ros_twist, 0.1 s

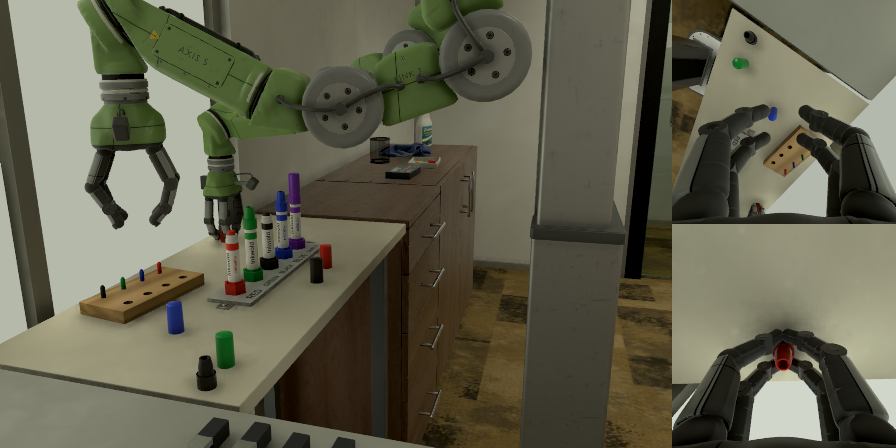R 622 -267 18, 0 0 -100, 0 100 0, 0, tips 18 -7 147, 18 5 147, -18 7 147, -18 -5 147. L 444 269 205, 0 0 -100, 87 50 0, 31, tips 19 23 147, 18 -24 146, -18 -24 146, -18 24 147. Base. Camera -81 947 398, 32 -91 -25, -94 -33 -2

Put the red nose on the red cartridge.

right_twist: {linear: {x: 0.001, y: 0.001, z: 0.015}, angular: {x: 0.00, y: 0.00, z: 0.00}}
right_gripper: {position: 0.000}
right_thumb: {thumb_x: 0.000, thumb_y: 0.000, thumb_z: 0.000}
right_index: {index_x: 0.000, index_y: 0.000, index_z: 0.000}
right_middle: {middle_x: 0.000, middle_y: -0.010, middle_z: -0.006}
right_ring: {ring_x: 0.000, ring_y: 0.000, ring_z: 0.000}
left_twist: {linear: {x: 0.000, y: 0.000, z: 0.000}, angular: {x: 0.00, y: 0.00, z: 0.00}}
left_gripper: {position: 0.031}
left_thumb: {thumb_x: 0.000, thumb_y: 0.000, thumb_z: 0.000}
left_index: {index_x: 0.000, index_y: 0.000, index_z: 0.000}
left_middle: {middle_x: 0.000, middle_y: 0.000, middle_z: 0.000}
left_ring: {ring_x: 0.000, ring_y: 0.000, ring_z: 0.000}
cmd_vel: {linear: {x: 0.000, y: 0.000}, angular: {z: 0.00}}
